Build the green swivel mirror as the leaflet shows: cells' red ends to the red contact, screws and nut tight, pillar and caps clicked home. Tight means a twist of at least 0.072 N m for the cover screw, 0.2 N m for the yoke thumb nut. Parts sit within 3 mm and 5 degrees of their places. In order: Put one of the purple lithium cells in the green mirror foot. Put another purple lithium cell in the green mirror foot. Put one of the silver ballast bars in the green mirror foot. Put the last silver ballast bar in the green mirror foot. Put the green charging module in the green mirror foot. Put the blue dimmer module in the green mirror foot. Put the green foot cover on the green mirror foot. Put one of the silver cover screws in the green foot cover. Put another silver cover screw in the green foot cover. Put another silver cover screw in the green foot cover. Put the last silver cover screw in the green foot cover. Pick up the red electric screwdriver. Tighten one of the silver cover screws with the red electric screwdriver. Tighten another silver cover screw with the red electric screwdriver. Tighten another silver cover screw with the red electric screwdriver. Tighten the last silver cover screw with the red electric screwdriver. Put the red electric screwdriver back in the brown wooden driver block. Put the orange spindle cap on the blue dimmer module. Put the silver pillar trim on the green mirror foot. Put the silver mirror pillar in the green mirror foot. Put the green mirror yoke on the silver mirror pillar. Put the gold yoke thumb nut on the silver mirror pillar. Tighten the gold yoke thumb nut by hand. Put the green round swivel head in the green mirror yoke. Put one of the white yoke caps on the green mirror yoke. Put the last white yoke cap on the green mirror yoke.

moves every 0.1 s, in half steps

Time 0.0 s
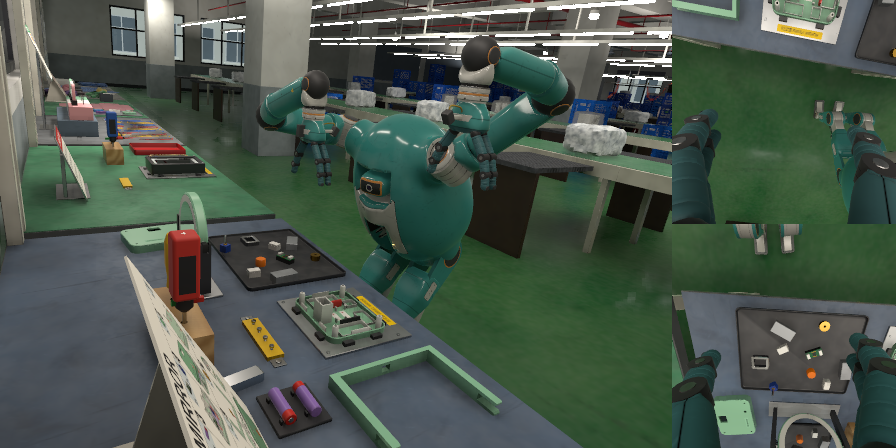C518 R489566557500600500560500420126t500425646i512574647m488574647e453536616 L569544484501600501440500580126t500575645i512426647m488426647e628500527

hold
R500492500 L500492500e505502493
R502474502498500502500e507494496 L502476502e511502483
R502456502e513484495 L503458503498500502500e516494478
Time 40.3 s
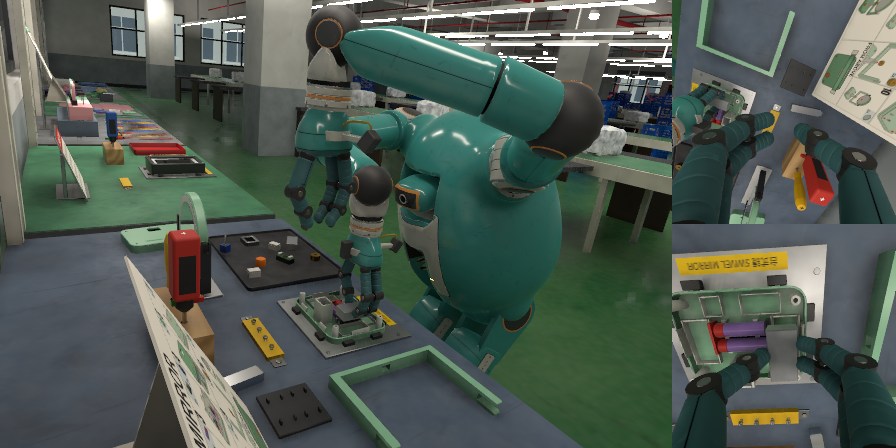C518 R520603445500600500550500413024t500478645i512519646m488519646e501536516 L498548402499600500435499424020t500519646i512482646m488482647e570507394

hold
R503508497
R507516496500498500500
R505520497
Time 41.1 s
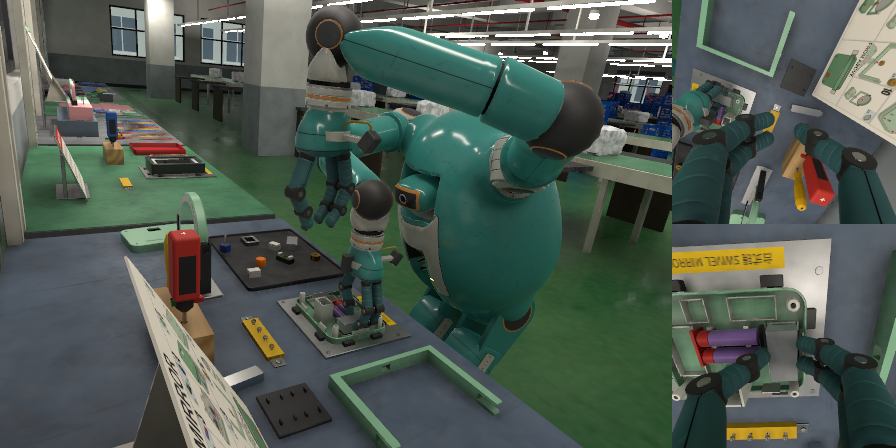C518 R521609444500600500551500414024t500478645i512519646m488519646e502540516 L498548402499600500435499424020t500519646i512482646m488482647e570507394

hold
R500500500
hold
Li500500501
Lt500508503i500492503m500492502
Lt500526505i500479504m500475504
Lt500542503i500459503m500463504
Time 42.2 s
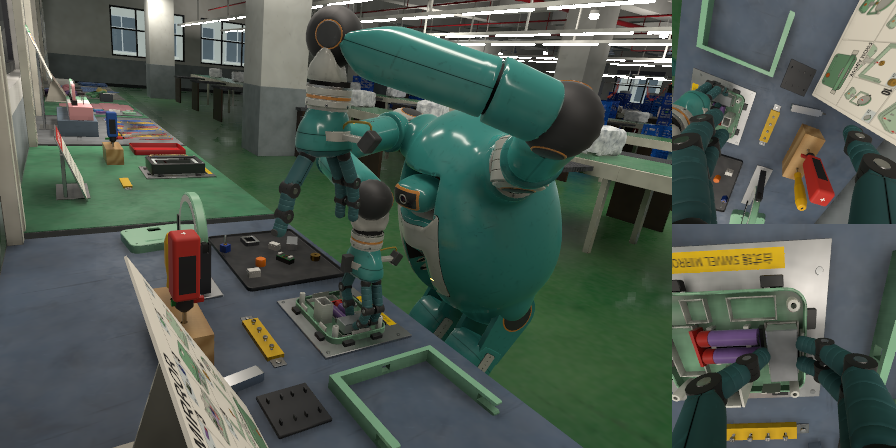C518 R521609444500600500551500414024t500478645i512519646m488519646e502540516 L498548402499600500435499424122t500571647i512431648m488434649e570507394

Lt500504499
Lt500503499
R500502500t500516494i500488496m500488496 Lt500496500i500504500m500503499
Rt500505499i500496499m500496499 Lt500488500i500512500m500511500
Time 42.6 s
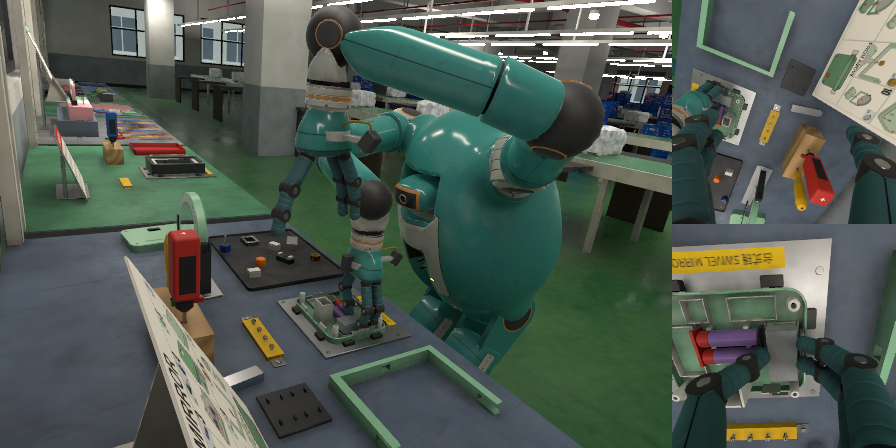C518 R521609444500600500551500414024t500478645i512519646m488519646e502540516 L498548402499600500435499424126t500574646i512427647m488428647e570507394

Rt500499500i500501500m500501500 Lt500488500i500512500m500511500
Rt500498500i500502500m500502500 Lt500490499i500511499m500511499
Rt500497500i500504500m500504500 Lt500493499i500511499m500510499
Rt500496500i500505500m500505500 Lt500495500i500512500m500511500
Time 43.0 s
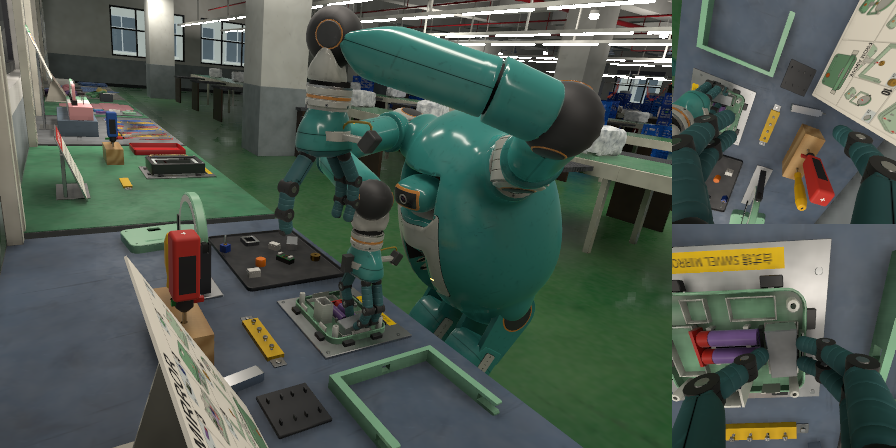C518 R522609444500600500551500414028t500476645i512521646m488521646e502540516 L498548402499600500435499424097t500559645i512445646m488444646e570507394

Rt500492500i500510501m500510501 Lt500495500i500513500m500512500
Rt500491501m500507501 Lt500494500i500513495m500512497
Rt500490501i500505501 Lt500492500i500509496m500511494
Rt500491501m500501500 Lt500491500i500505495m500506496
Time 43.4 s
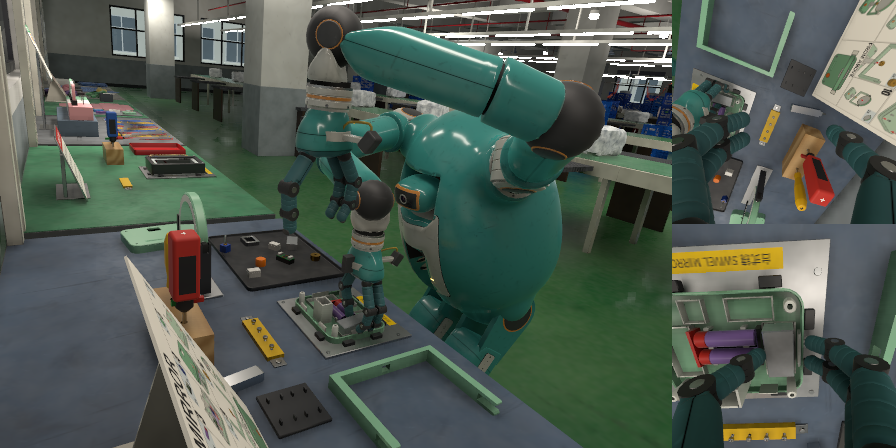C518 R522609444500600500551500414038t500473645i512529647m488529647e502540516 L498548402499600500435499424077t500553646i512459643m488458644e570507394

Rt500491501 Lt500491498m500503497
Rt500490501 Lt500491494
Lt500501500i500502499m500502498
Rt500490502 Lt500497502i500504500m500504499
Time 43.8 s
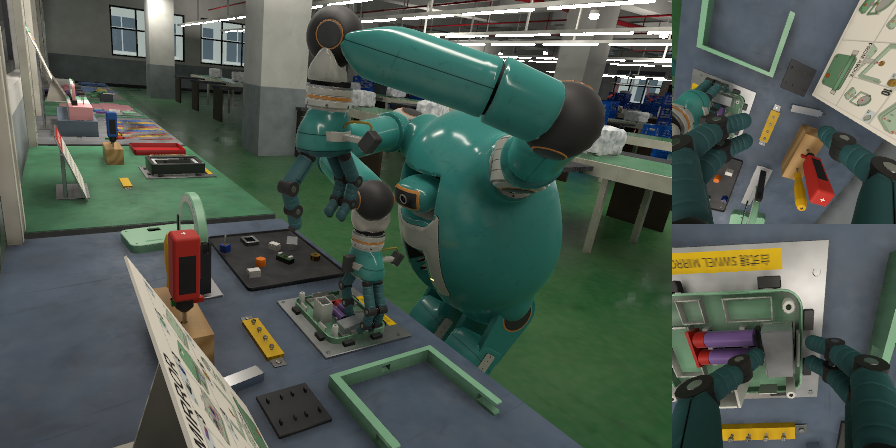C518 R522609444500600500551500414040t500471644i512529647m488529647e502540515 L498548402499600500435499424066t500545643i512461640m488462640e570507394

Rt500490502 Lt500498499i500501500m500500501
Rt500489502 Lt500496495i500499500m500498500
R495498503 Lm500498500
R495478505t500489502
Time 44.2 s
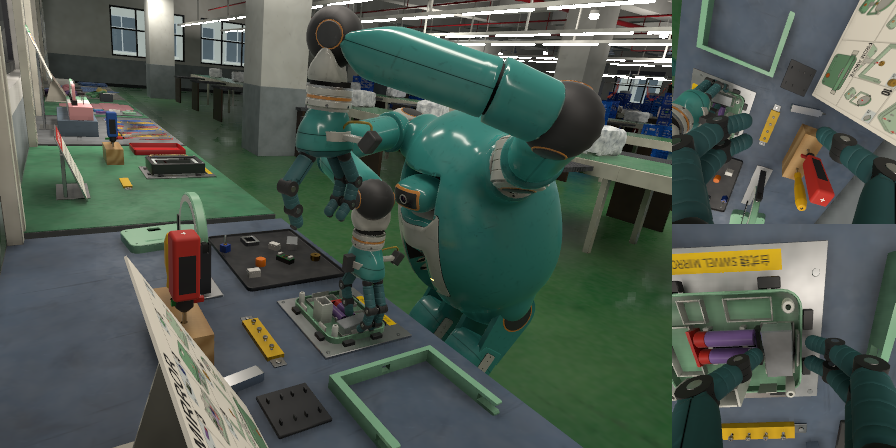C518 R522608444500600500551500414046t500465646i512529647m488529647e502540515 L498548402499600500435499424063t500541640i512462640m488461641e570507394

R492458512t500489502
R485458544500488500500t500504500
R470470582500474500500t500508499e429476570
R460488609502468498500t500509499e421482590
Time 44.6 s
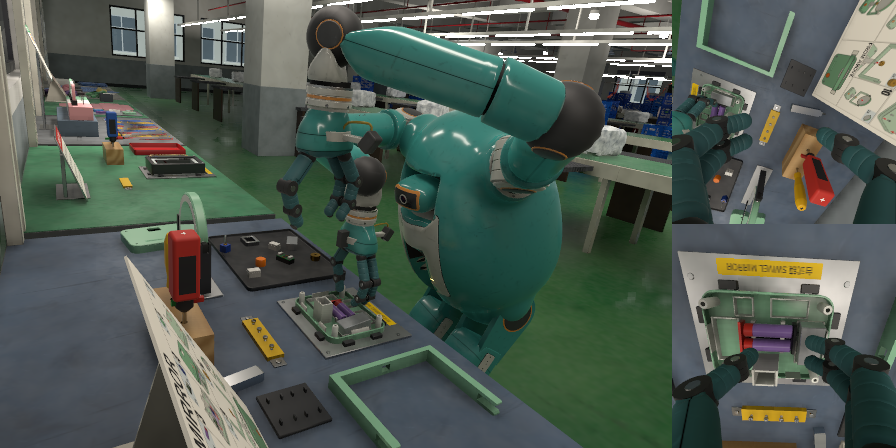C518 R517600456499600499561500421045t500466646i512529647m488529647e493535524 L498548402499600500435499424063t500541639i512461640m488461641e570507394

R456500620503466497500 L498500502
R456506620502466500500
R456508620502466500500
R456506620503464497500
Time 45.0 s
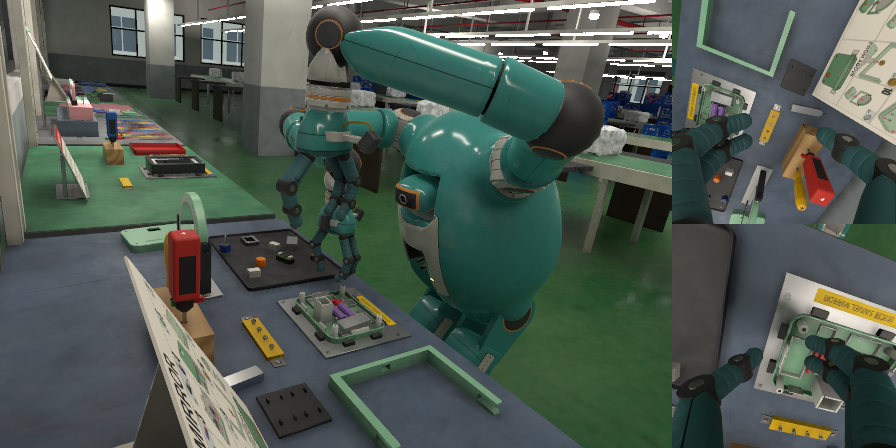C518 R507601483499600499579500439042t500470646i512529647m488529647e478534548 L498548403499600500435499424063t500541639i512461640m488461641e570507394

R456506622503464497500e466492620
R456506620502466500500e475488624
R456506620502466500500e486490628
R456506620502464500500e497492629
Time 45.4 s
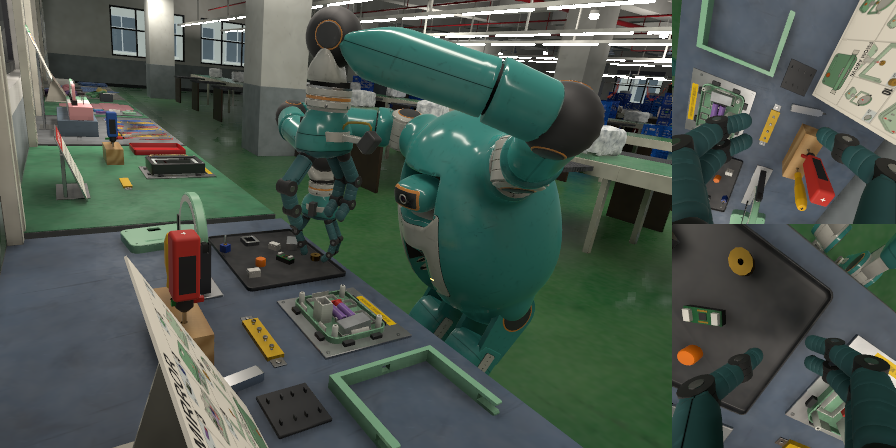C518 R497602509500600499593500462042t500470646i512529647m488529647e473532576 L498548403499600500435499424063t500541639i512461640m488461641e570507394

R454504618502464500500e509486631
R456506620502466500500e522486630
R455504618500466500500e535482627
R457506617502466500500e544482621
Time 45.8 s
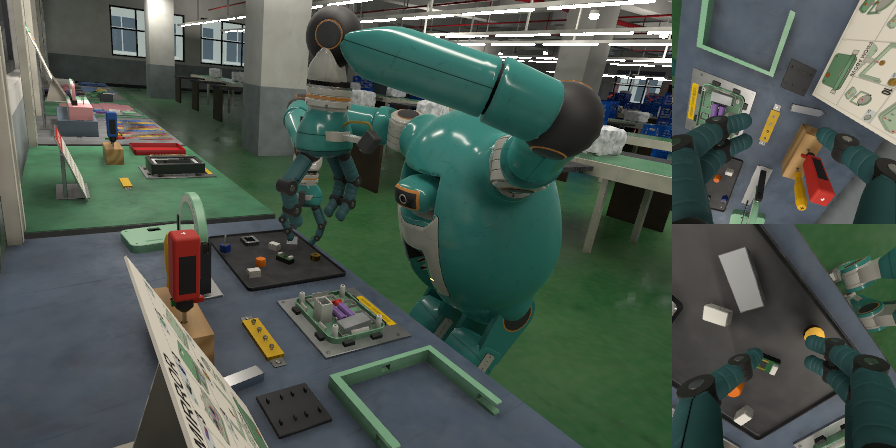C518 R487603535499600499599500488042t500470646i512529647m488529647e478529605 L498548403499600500435499424063t500541639i512461640m488461641e570507394

R460506609502468500500e550480608
R467508587502474500500e543486579
R478508558500482500500e533490548
R489506527
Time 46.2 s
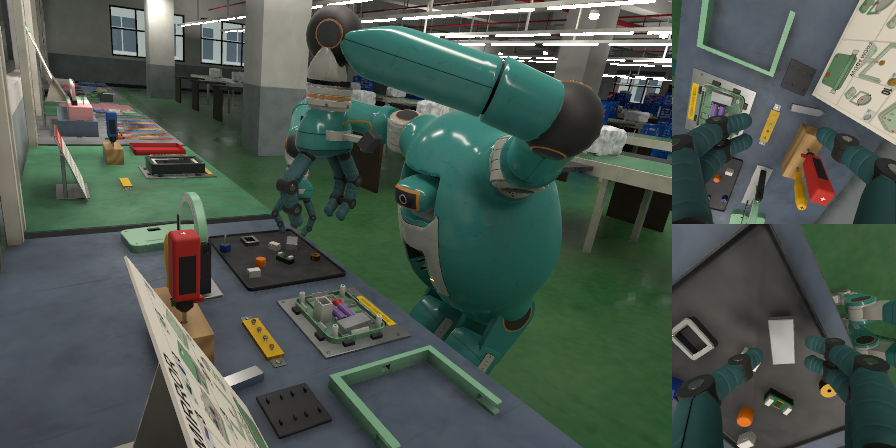C518 R481605552500600499600500505042t500470646i512529647m488529647e487526623 L498548403499600500435499424063t500541639i512461640m488461641e570507394

R496502509
hold
hold
hold
hold
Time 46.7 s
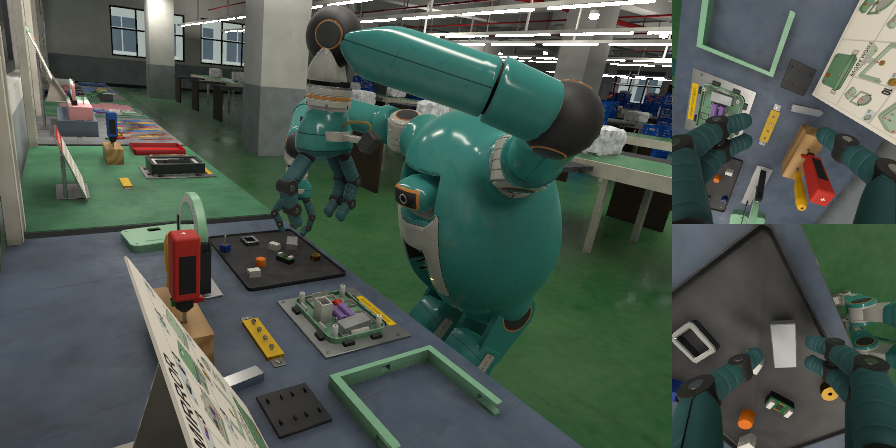C518 R480605553500600500600500505042t500470646i512529647m488529647e488525624 L498548403499600500435499424063t500541639i512461640m488461641e570507394

R501510496502498500500
R501520494
R501522496
R500520500
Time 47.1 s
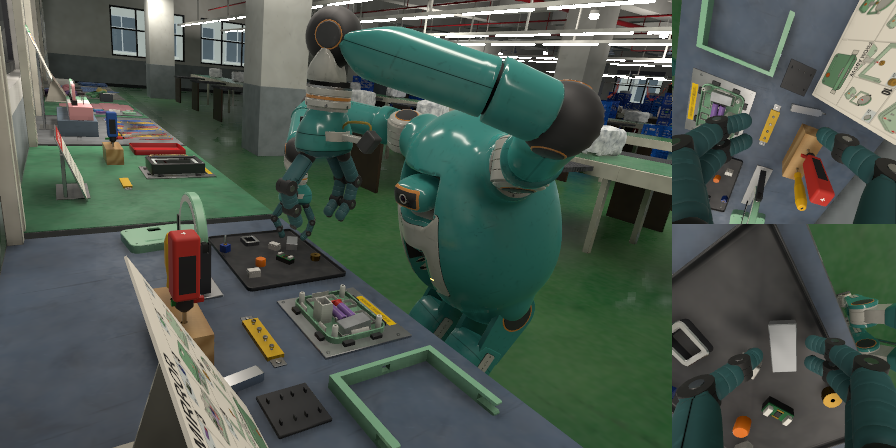C518 R481609552500600500600500506042t500470646i512529647m488529647e487527623 L498548403499600500435499424063t500541639i512461640m488461641e570507394

R500520502
R500520500
R500512500
hold
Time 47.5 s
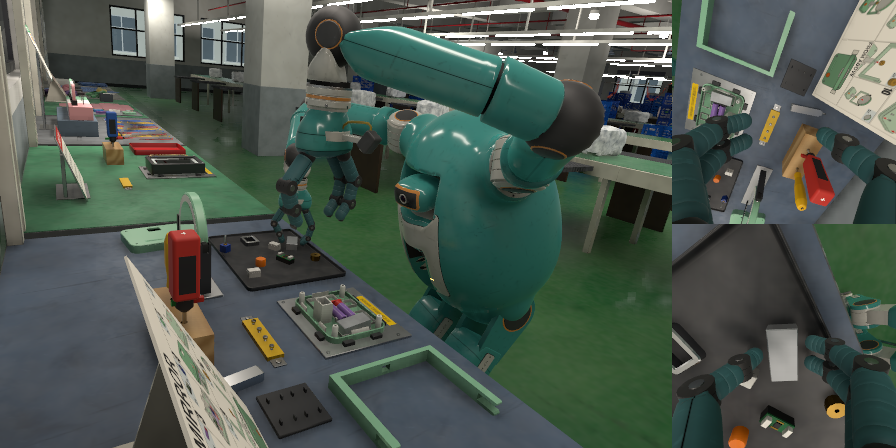C518 R481612552500600500600500506042t500470646i512529647m488529647e486529622 L498548403499600500435499424063t500541639i512461640m488461641e570507394

R500500500
hold
Rt500505500i500495500m500496500
Rm500495500
Rt500505500i500494500m500495500
Rt500505500i500494500m500495500
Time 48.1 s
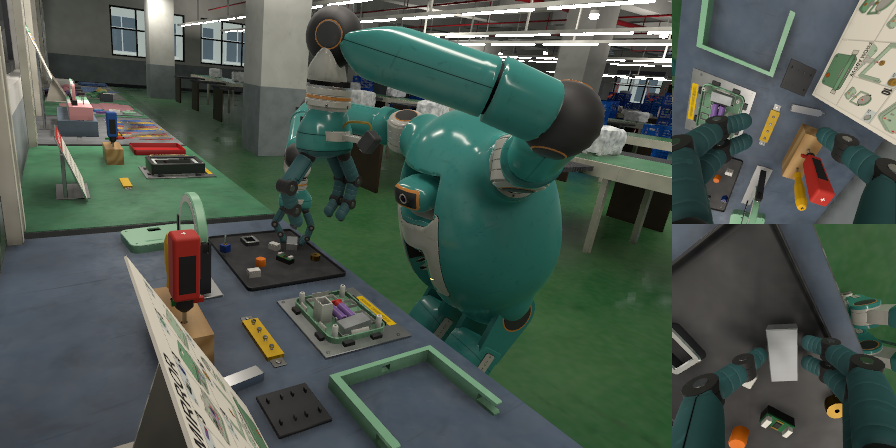C518 R481612552500600500600500506033t500474646i512525647m488525647e486529622 L498548403499600500435499424063t500541639i512461640m488461641e570507394

Rt500505500i500494500m500495500
Rt500505500i500494500m500495500
Rt500500499i500499500m500495500
Rt500506498i500496498m500496499
Rt500514495i500490496m500491497
Rt500522491i500484494m500486494
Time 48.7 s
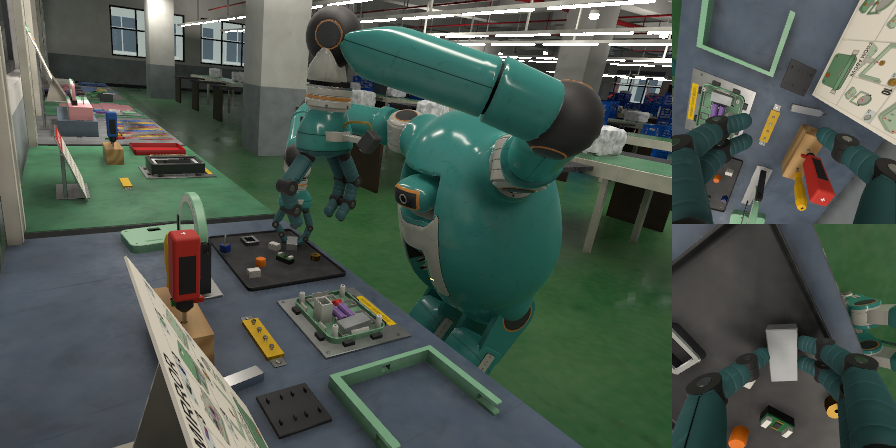C518 R481612552500600500600500506025t500478645i512520646m488520647e486529622 L498548403499600500435499424063t500541639i512461640m488461641e570507394

Rt500523491i500483494m500484494
hold
hold
R502474498m500484494 Lt500495495i500508490m500508490
R504452491500504500500 Lt500488490i500512490m500512490
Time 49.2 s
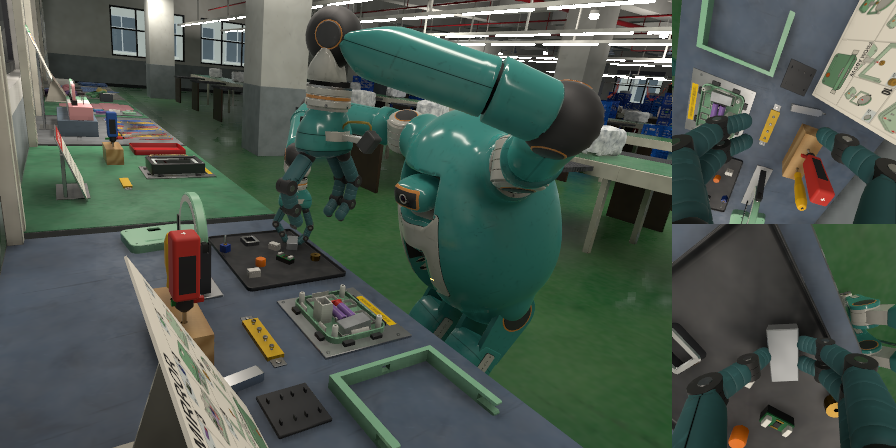C518 R481611552500600500600500506024t500479645i512520646m488520647e486528622 L498548403499600500435499424059t500540638i512463638m488463639e570507394

R514452452500518500500 Lt500489491i500511492m500511492
R528464410500534500500 Lt500493495i500509498m500509498
R535478386500542500500e448508390 Lt500497498m500506499
R538488380500544500500e452510379 Lt500497500i500505500m500505500
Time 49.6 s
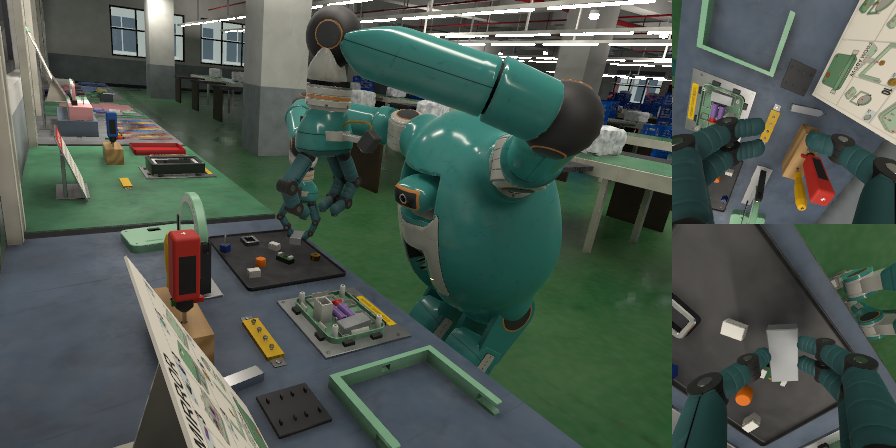C518 R486603535500600500599500484024t500479645i512520646m488520647e479528608 L498548403499600500435499424035t500528629i512476631m488476631e570507394

R538492380500546500500e463514373 Lt500495501i500503500m500504500
R538492381500548500500e475514374 Lt500495500i500500499m500501499
R538492380498546502500e489508371 Lt500495499i500501499m500501499
R540494381498546502500e499508371 Lt500501500i500501500m500501500
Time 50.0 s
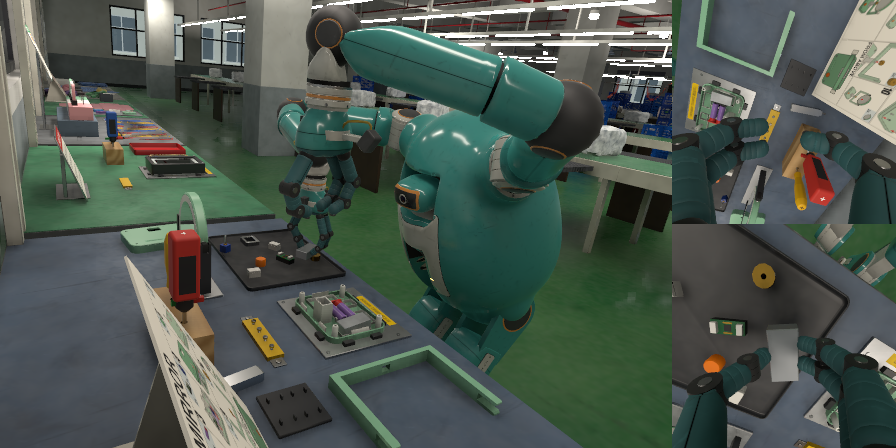C518 R494601508500600501587501451024t500479645i512520646m488520647e473531578 L498548403499600499435499424027t500523629i512478630m488479630e570507394

R540494381498546500500e510506375 Lt500500499i500503499m500503499
R538492380498546500500e521506379 Lt500499500i500501500m500501500
R534492382498546500500e533504385 Li500501500m500501500
R536498390498544500500e539506394 Li500499501m500499501
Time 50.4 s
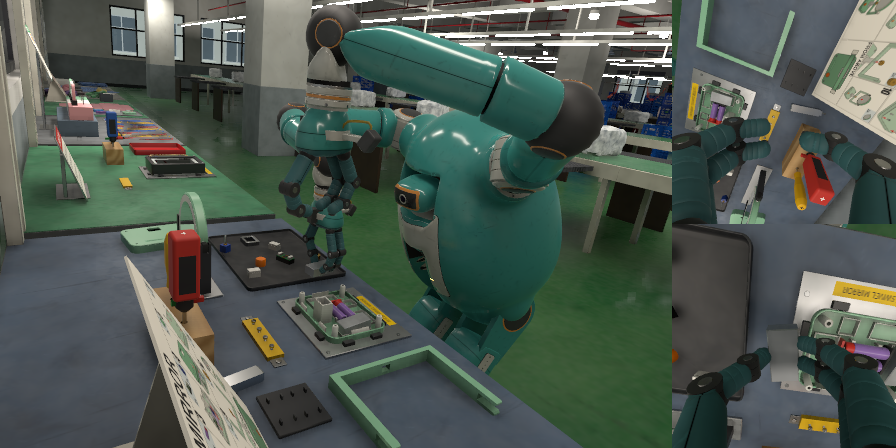C518 R502600485500600501568501426024t500479645i512520646m488520647e477532551 L498548403499600500435499424025t500523629i512480630m488480630e570507394

R526512421498532500500e531510424
R514522452498518500500
R506516478498508500500
hold
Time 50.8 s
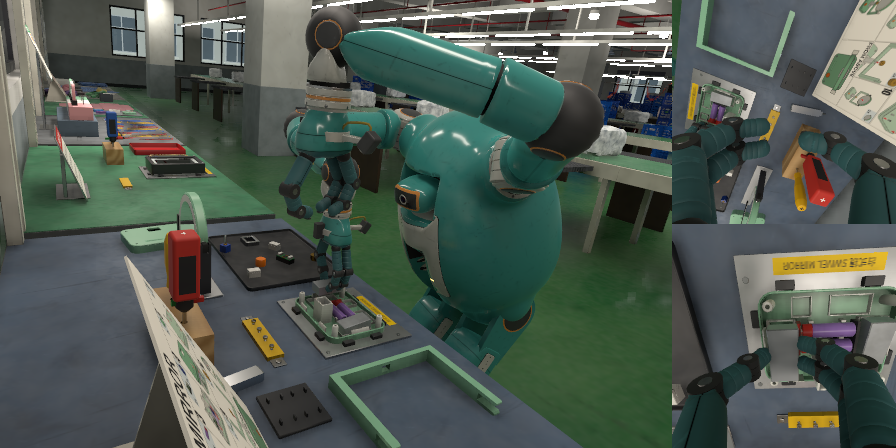C518 R507603469500600501551501414024t500479645i512520646m488520647e483535539 L498548402499600500435499424025t500522629i512479631m488480631e570507394

hold
hold
hold
hold
R494506501
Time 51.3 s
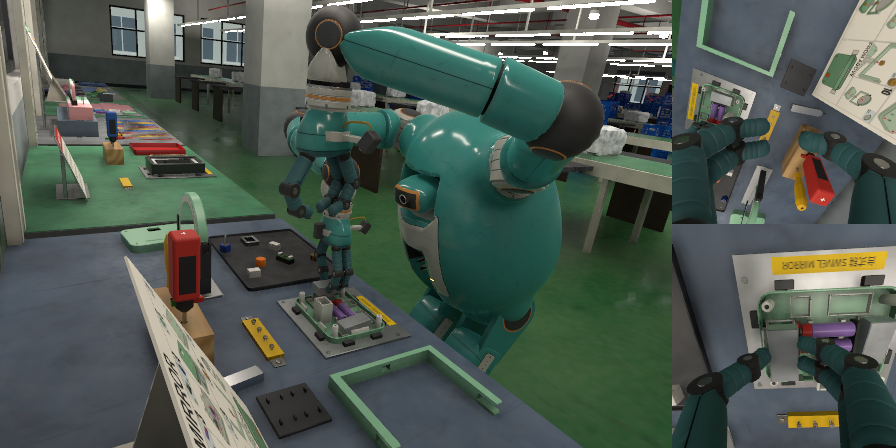C518 R507603469500600500551500414024t500479645i512520646m488520647e482535539 L498548403499600500435499424025t500522629i512479631m488480631e570507394

R490514500
R492518500
R498518500
R500516500
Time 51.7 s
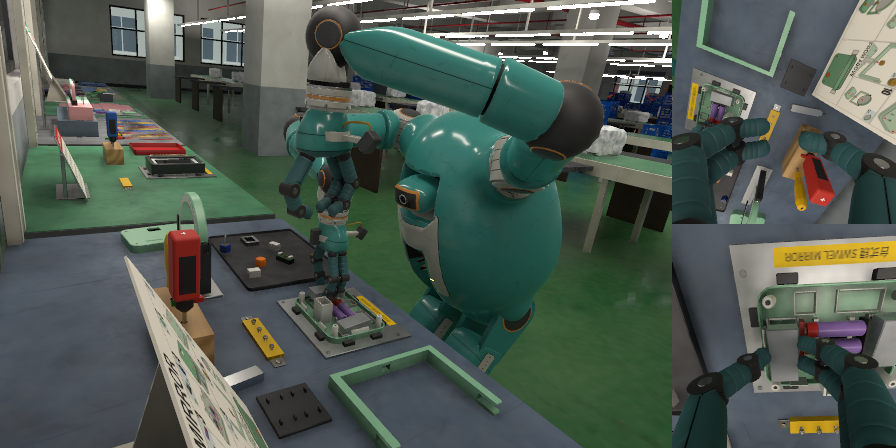C518 R506607469500600500551500414024t500479645i512520646m488520647e482537539 L498548403499600500435499424025t500522629i512479631m488480631e570507394

R500512500
R500508500
hold
hold
Rt500516494i500487496m500487495 Lt500496500i500504500m500504500
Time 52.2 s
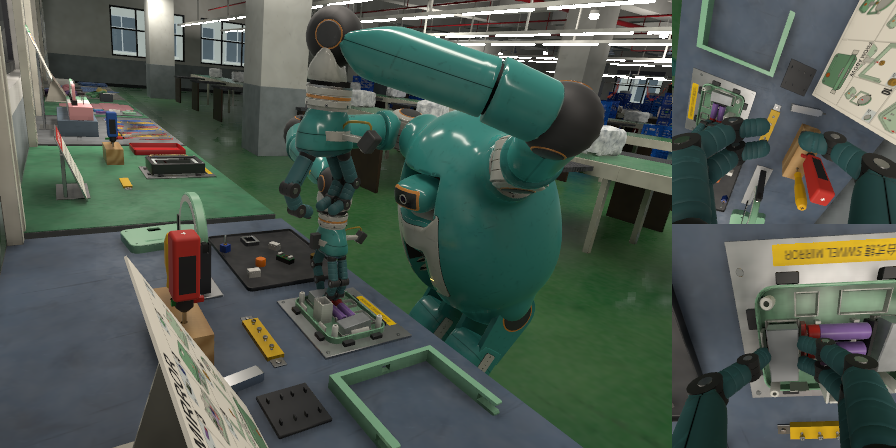C518 R506609469500600500551500414024t500479645i512520646m488520646e482538539 L498548403499600500435499424025t500522629i512479631m488480631e570507394

Rt500505499i500496499m500496499 Lt500495500i500505500m500505500
Rt500499500i500501500m500501500 Li500505500m500505500
Rt500498500i500502500m500502500 Lt500497500
Rt500498499i500504500m500504500 Lt500500499i500501499m500501499
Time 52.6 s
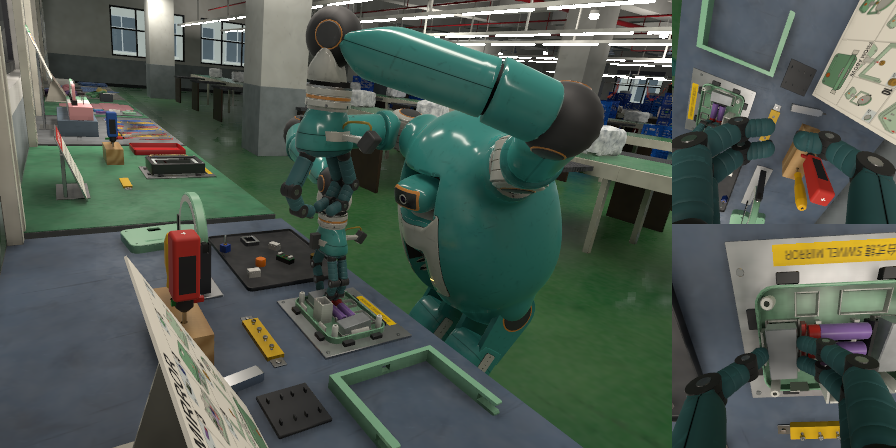C518 R506609469500600500551500414027t500476646i512521646m488520646e482538540 L498548403499600500435499424016t500517629i512484631m488485631e570507394

Ri500504500m500504500 Lt500499500i500501500m500501500
Ri500504500m500504500 Li500502499m500502499
Rt500499500i500504500m500504500 Lt500497499i500504499m500504499
Ri500504501m500504501 Lt500499500i500501500m500501500
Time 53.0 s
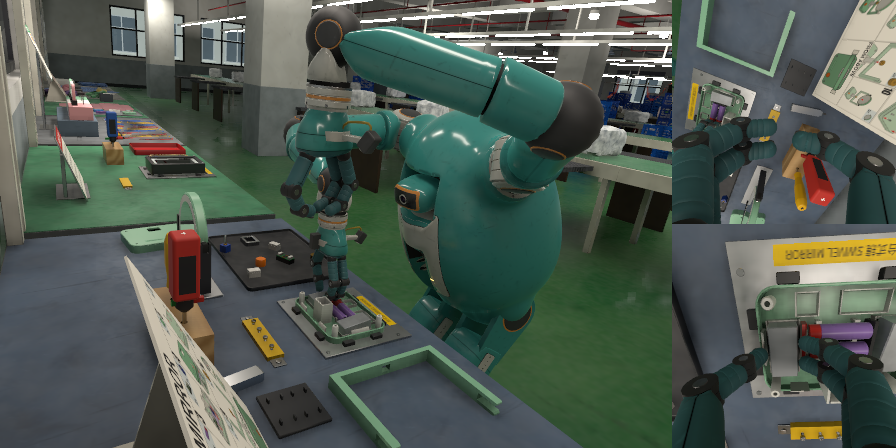C518 R506609469500600500551500414030t500475645i512523646m488523646e482538539 L498548403499600500435499424013t500516629i512486630m488486630e570507394

Ri500504501 Li500499501m500499501
R500500500m500504501 Lm500498501
R502488500i500504501m500504501
R502476500i500504501
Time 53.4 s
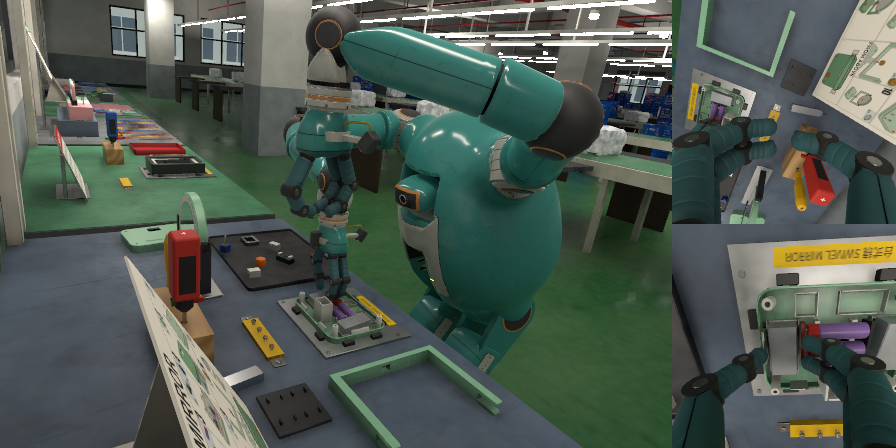C518 R506607469500600500551500414034t500475645i512526647m488526647e482538540 L498548403499600500435499424013t500515629i512486631m488486631e570507394

R498472502500496500500i500501500m500501500
R494478511500488500500t500499500i500499500m500499500
R480486541500458500500
R466494571502426500500
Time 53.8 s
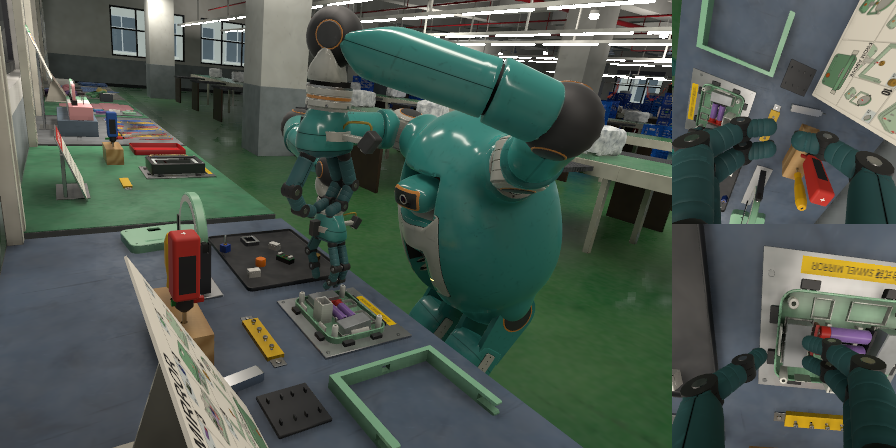C518 R504603473500600500563500423035t500474645i512526647m488526647e480535544 L498548402499600500435499424013t500515629i512486631m488486631e570507394

R457500587502410500500e469488584
R457504589502406500500e474488589
R459504588502404500500e479492592
R460504590502404500500e483494594
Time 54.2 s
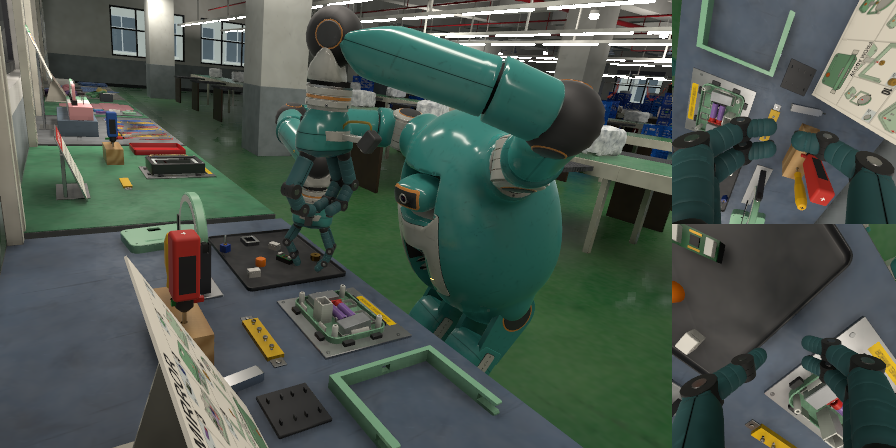C518 R494603495499600500600501491035t500474645i512526647m488526647e474533564 L498548403499600500435499424013t500515629i512486631m488486631e570507394

R457502589502404500500e489492594
R457504589502404500500e496490597
R457502587502406500500
R460504582502410500500
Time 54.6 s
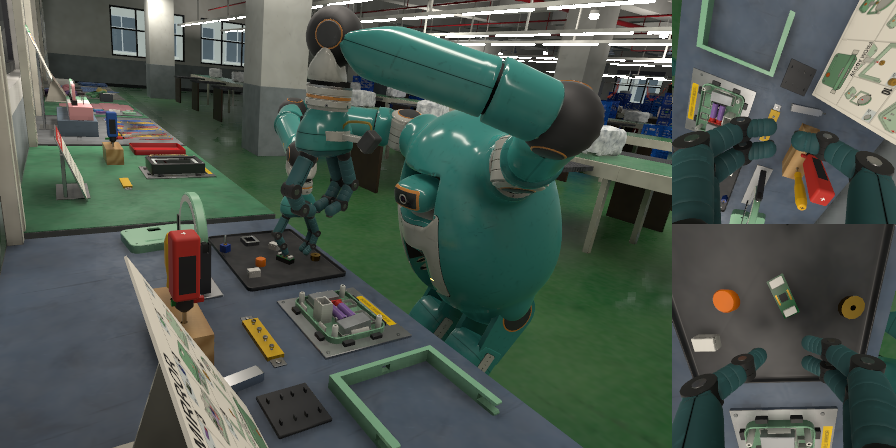C518 R484604515499600500581501559035t500474645i512526647m488526647e473531585 L498548403499600500435499424013t500515629i512486631m488486631e570507394

R469506566500428500500
R479508545500450500500
R490506522502474500500
hold
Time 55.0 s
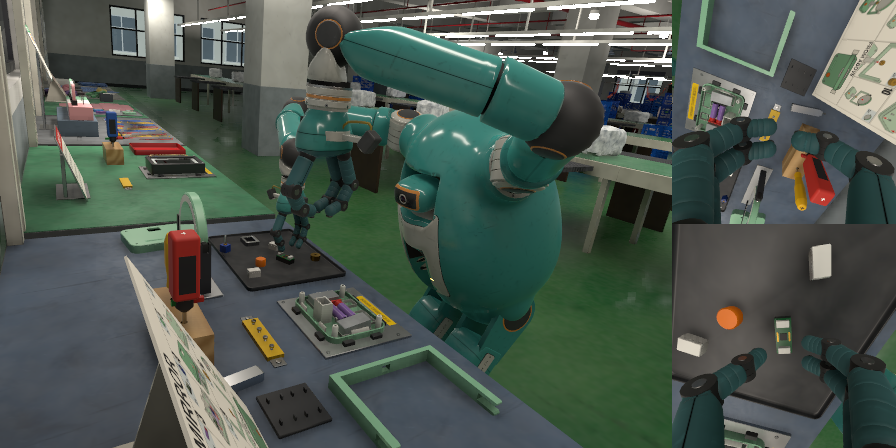C518 R480605523500600500559500581035t500474645i512526647m488526647e475531596 L498548403499600500435499424013t500515629i512486631m488486631e570507394

hold
hold
R500522500
R500542500t500504499i500496499m500496499
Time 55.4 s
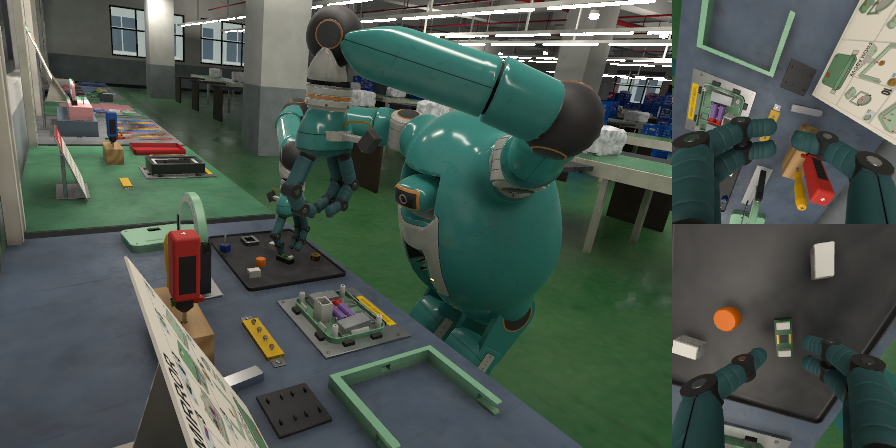C518 R480607523499600500559500581035t500474645i512526647m488526647e475532596 L498548403499600500435499424013t500515629i512486631m488486631e570507394

R500540500t500502500i500498500m500498500
R500524500t500505499i500496499m500495499
R500512500t500499501i500501500m500501500
Rt500499501i500500501m500501500
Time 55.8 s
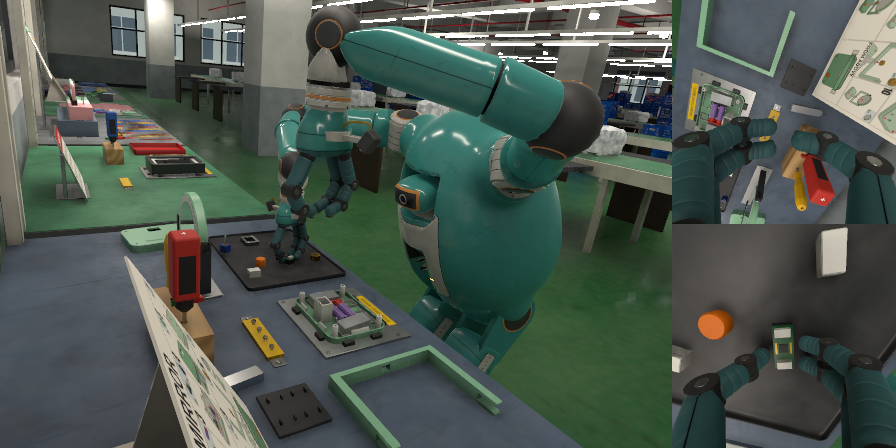C518 R480613523500600500559500581028t500477645i512523646m488522646e475535595 L498548403499600500435499424013t500515629i512486631m488486631e570507394

Ri500501501
hold
Rt500504500i500496500m500497500
Rt500505500i500494500m500496501
Rt500505500
Rt500505500i500494500m500495500
